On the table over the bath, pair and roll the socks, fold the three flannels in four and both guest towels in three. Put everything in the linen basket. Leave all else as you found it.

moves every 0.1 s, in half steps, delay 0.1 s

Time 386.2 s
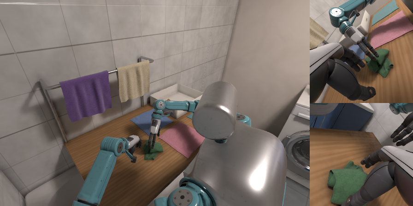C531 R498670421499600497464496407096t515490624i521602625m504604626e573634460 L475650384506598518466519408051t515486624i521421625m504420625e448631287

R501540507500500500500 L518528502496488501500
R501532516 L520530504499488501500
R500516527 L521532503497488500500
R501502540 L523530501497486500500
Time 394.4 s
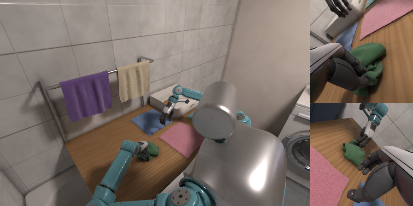C531 R518658455493599492432489428050t515514625i521579625m504579625e603629467 L480679401504599511469511406000t515466625i522450625m504452626e450644305

L471496462503508500500
L470494460501508499500
L472486463503508497500
L476478468503506497500e497478460
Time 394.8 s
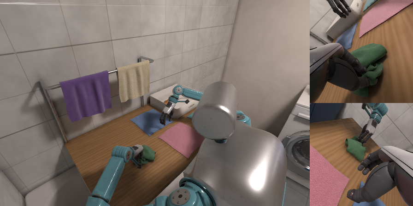C531 R518658455493599492432489428050t515514625i521579625m504579625e603629467 L474677393505599513464514408000t515465625i522450625m504452626e450642295

L480470472501506499500
L483462478501506499500
L484458482501506499500
L487456485501504499500
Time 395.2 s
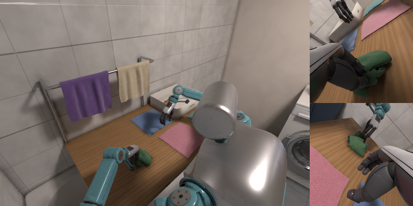C531 R518658455493599492432489428050t515514625i521579625m504579625e603629467 L470669387506599514460516410000t515465625i522450625m504452625e449637290

L489454488501504499500
L492454488501504499500
L492454491500504500500
L493452493
